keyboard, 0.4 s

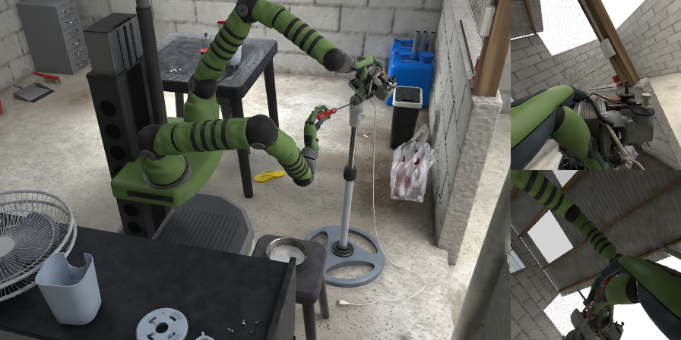R 239 865 1619, 59 -24 77, -27 -96 -9, 11, tips 6 34 146, 23 51 142, 7 69 143. L 419 773 1700, 38 88 29, -64 48 -61, 84, tips 15 8 143, 23 -95 143, 5 -86 143. Camera 1712, -2 56 83, 100 3 0

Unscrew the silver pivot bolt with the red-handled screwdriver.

R> a1 r10 w1 i33 j29 x11 thumb 2 1 0 L> x15
